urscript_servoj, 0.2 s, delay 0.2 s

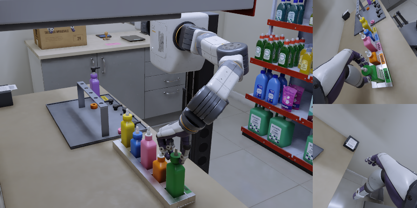R joints 93 84 -66 109 -96 82 -156, 492 -435 325, 0 0 -100, 100 0 0, 96, tips 15 -12 123, 21 106 124, 4 106 125, -13 107 122, -28 104 102. L joints 100 81 -111 44 133 -96 -108, 400 669 148, -1 1 -100, -35 94 1, 27, tips 14 -24 124, 24 -67 126, 6 -65 125, -10 -43 56, -22 -41 51. Torso joints 749. Base. Camera 792 1346 640, -40 -83 -39, -90 43 1
servoj([1.6299, 1.4717, -1.1591, 1.9000, -1.6790, 1.4260, -2.7168]) # right
rq_move(0) # right
set_thumb([0.015, -0.012, 0.123]) # right
set_index([0.021, 0.106, 0.124]) # right
set_middle([0.004, 0.106, 0.125]) # right
set_ring([-0.013, 0.107, 0.122]) # right
set_little([-0.028, 0.104, 0.102]) # right
servoj([1.7492, 1.4143, -1.9337, 0.7603, 2.3263, -1.6703, -1.8770]) # left
rq_move(182) # left
set_thumb([0.014, -0.024, 0.124]) # left
set_index([0.024, -0.067, 0.126]) # left
set_middle([0.006, -0.065, 0.125]) # left
set_ring([-0.010, -0.043, 0.056]) # left
set_little([-0.022, -0.041, 0.051]) # left
set_torso([0.749])
set_base([0.000, 0.000, 0.0000])

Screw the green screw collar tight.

servoj([1.6509, 1.4700, -1.1786, 1.8964, -1.6769, 1.4271, -2.7182]) # right
servoj([1.8658, 1.7250, -1.8746, 1.2414, 2.0712, -1.1913, -1.0388]) # left
rq_move(148) # left
set_thumb([0.015, -0.019, 0.124]) # left
set_index([0.024, -0.074, 0.126]) # left
set_middle([0.006, -0.074, 0.125]) # left
set_ring([-0.010, -0.041, 0.063]) # left
set_little([-0.021, -0.039, 0.058]) # left
set_torso([0.747])
set_base([0.000, 0.000, 0.0001])
